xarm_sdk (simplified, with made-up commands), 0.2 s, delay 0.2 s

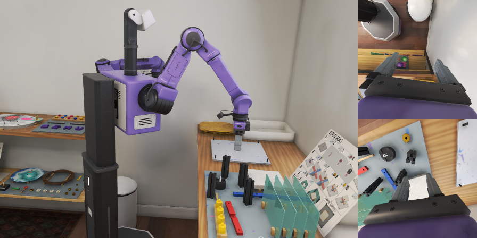R 380 -422 166, 2 -1 -100, 69 72 1, 44. L 388 352 232, 0 0 -100, 71 71 0, 94. Base. Camera -562 -1345 666, 53 80 -29, 84 -54 5
right.set_servo_cartesian([380.3, -422.2, 166.1, 179.5, 1.5, 136.4])
right.set_gripper_position(401)
left.set_servo_cartesian([388.1, 351.7, 232.3, -179.9, 0.0, 134.9])
left.set_gripper_position(850)
base.move(0.0, 0.0, 0.0)

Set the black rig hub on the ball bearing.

right.set_servo_cartesian([274.4, -453.4, 121.1, 180.1, 0.3, 136.3])
left.set_servo_cartesian([388.0, 351.6, 232.4, -180.0, 0.0, 134.9])
